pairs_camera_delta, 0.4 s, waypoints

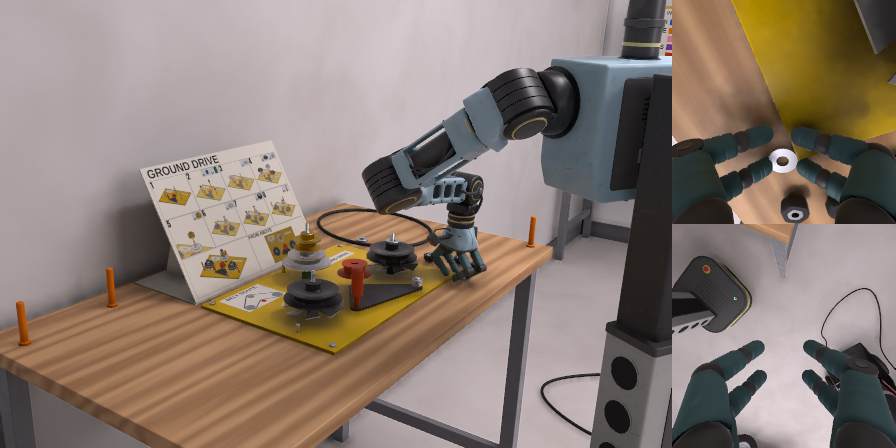R 737 -76 1763, -2 95 30, 28 -28 92, 39, tips 19 -28 131, 19 28 131, -19 28 131, -19 -28 131. L 275 129 1634, -3 95 30, -55 -27 79, 14, tips 19 13 107, 19 -17 109, -19 -19 110, -19 20 110. Base. Camera 608, 2 -95 -30

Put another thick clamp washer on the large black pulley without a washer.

R: position x=+0 y=+0 z=+0 rotation rx=+0.1 ry=+0.0 rz=-0.1 index index_x=+0 index_y=+0 index_z=+0 middle middle_x=+0 middle_y=+0 middle_z=+0 ring ring_x=+0 ring_y=-1 ring_z=+0 | L: position x=+0 y=+7 z=-2 rotation rx=-0.4 ry=+0.0 rz=-0.5 grip=-14 thumb thumb_x=+0 thumb_y=-11 thumb_z=-8 index index_x=+0 index_y=+21 index_z=-17 middle middle_x=+0 middle_y=+22 middle_z=-20 ring ring_x=+0 ring_y=-23 ring_z=-20 | base forward=+0 left=+0 turn_left=+0.0
